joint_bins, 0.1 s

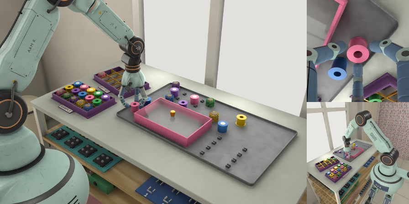R joints 93 37 103 13 41 -105, -49 -506 41, 1 -1 -100, 100 2 1, 43, tips 0 -30 146, 26 15 147, -26 15 147. Torso joints 266. Base. Camera -872 300 737, 57 -64 -52, -75 -66 -2

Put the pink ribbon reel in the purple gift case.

128 128 128 128 128 128 61 128 130 128 126 127 128 130 127 128 128 128 128 128
